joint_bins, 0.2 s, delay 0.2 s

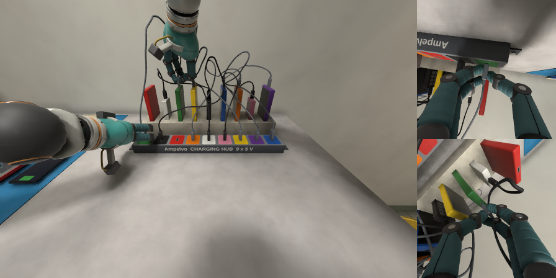R joints 89 18 -64 65 51 -67 12, 648 83 182, 59 21 -78, 40 77 50, 0, tips 0 -5 143, 12 8 148, -12 -3 142. L joints 37 53 -52 114 -1 -55 -12, 542 186 53, 85 -14 -50, 10 99 -12, 1, tips 0 7 144, 12 -11 146, -12 -11 146. Torso joints 482. Base. Head 0 33. Camera 197 0 257, 84 0 -54, 0 -100 0

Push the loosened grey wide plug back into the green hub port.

124 130 129 128 129 134 125 0 128 128 128 128 128 128 128 128 128 128 128 128 128 128 128 128 0 128 128 128 128 128 128 128 128 128 128 128 128 128 128 128
